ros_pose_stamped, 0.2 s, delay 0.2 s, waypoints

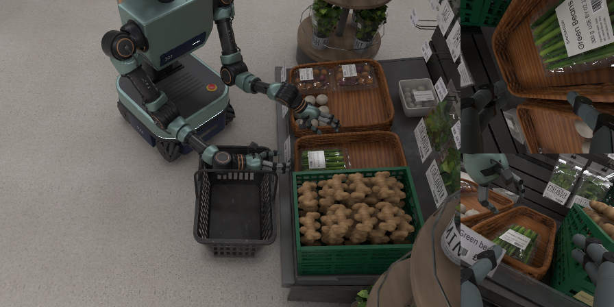R 668 29 299, 57 81 -8, 75 -49 44, 100, tips 0 -59 145, 12 58 146, -12 58 146. L 689 269 308, 67 41 -62, -63 -13 -76, 85, tips 0 52 146, 12 -50 147, -12 -50 147. Camera 1207 -743 1556, -44 41 -80, 67 74 0
right_pose: {position: {x: 0.6677, y: 0.0291, z: 0.2988}, orientation: {x: -0.559, y: -0.476, z: -0.657, w: 0.169}}
right_gripper: {position: 0.0999}
right_thumb: {thumb_x: 0.0000, thumb_y: -0.0590, thumb_z: 0.1452}
right_index: {index_x: 0.0115, index_y: 0.0578, index_z: 0.1464}
right_middle: {middle_x: -0.0115, middle_y: 0.0580, middle_z: 0.1463}
left_pose: {position: {x: 0.6885, y: 0.2690, z: 0.3081}, orientation: {x: -0.732, y: 0.524, z: -0.167, w: 0.402}}
left_gripper: {position: 0.0847}
left_thumb: {thumb_x: 0.0000, thumb_y: 0.0516, thumb_z: 0.1461}
left_index: {index_x: 0.0115, index_y: -0.0502, index_z: 0.1469}
left_middle: {middle_x: -0.0115, middle_y: -0.0502, middle_z: 0.1469}

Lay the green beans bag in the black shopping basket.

right_pose: {position: {x: 0.6675, y: 0.0303, z: 0.2983}, orientation: {x: -0.561, y: -0.479, z: -0.654, w: 0.168}}
right_gripper: {position: 0.1004}
right_thumb: {thumb_x: 0.0000, thumb_y: -0.0593, thumb_z: 0.1452}
right_index: {index_x: 0.0115, index_y: 0.0585, index_z: 0.1462}
right_middle: {middle_x: -0.0115, middle_y: 0.0584, middle_z: 0.1462}
left_pose: {position: {x: 0.7019, y: 0.2684, z: 0.2435}, orientation: {x: -0.734, y: 0.522, z: -0.169, w: 0.401}}
left_gripper: {position: 0.0853}
left_thumb: {thumb_x: 0.0000, thumb_y: 0.0519, thumb_z: 0.1461}
left_index: {index_x: 0.0115, index_y: -0.0505, index_z: 0.1469}
left_middle: {middle_x: -0.0115, middle_y: -0.0505, middle_z: 0.1469}
